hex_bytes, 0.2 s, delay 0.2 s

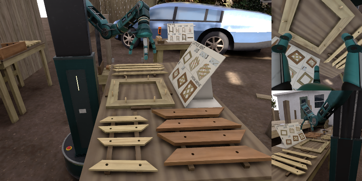R 42 244 969, 0 100 0, -11 0 99, 148, tips 0 -84 153, 73 42 153, -73 42 153. Base. Camera 1321, -1 45 90, 100 1 0

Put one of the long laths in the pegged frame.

7FA8068628008008000EE8008738007A07C68008607C6800800800800
